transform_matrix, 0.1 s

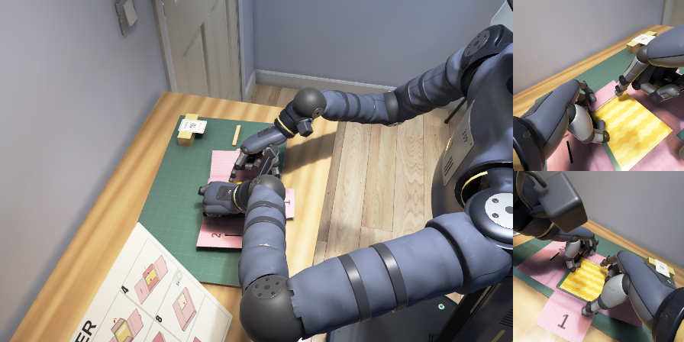R 513 -8 61, -1 39 -92, 94 31 12, 64, tips 16 -7 125, 15 101 125, 6 43 74, -10 40 66, -22 39 60. L 564 61 27, 11 -30 -95, -99 -2 -11, 26, tips 16 -18 106, 16 -76 108, 6 -43 74, -10 -40 66, -21 -39 60. Base. Camera 269 675 872, 22 -64 -73, -95 -32 -1
right matrix: -0.333 0.943 -0.007 0.513 0.869 0.310 0.385 -0.008 0.365 0.122 -0.923 0.061; gripper: 0.064; thumb: 0.016 -0.007 0.125; index: 0.015 0.101 0.125; middle: 0.006 0.043 0.074; ring: -0.010 0.040 0.066; little: -0.022 0.039 0.060
left matrix: -0.014 -0.993 0.114 0.564 -0.954 -0.020 -0.298 0.061 0.298 -0.113 -0.948 0.027; gripper: 0.026; thumb: 0.016 -0.018 0.106; index: 0.016 -0.076 0.108; middle: 0.006 -0.043 0.074; ring: -0.010 -0.040 0.066; little: -0.021 -0.039 0.060
base: 0.000 0.000 0.000

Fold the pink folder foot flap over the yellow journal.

right matrix: -0.317 0.946 0.068 0.498 0.884 0.269 0.383 -0.015 0.344 0.181 -0.921 0.068; gripper: 0.066; thumb: 0.015 -0.009 0.125; index: 0.015 0.101 0.126; middle: 0.007 0.043 0.075; little: -0.021 0.039 0.060
left matrix: -0.014 -0.993 0.116 0.565 -0.956 -0.021 -0.293 0.062 0.293 -0.115 -0.949 0.021; gripper: 0.028; thumb: 0.016 -0.017 0.107; middle: 0.006 -0.043 0.075; little: -0.022 -0.039 0.059
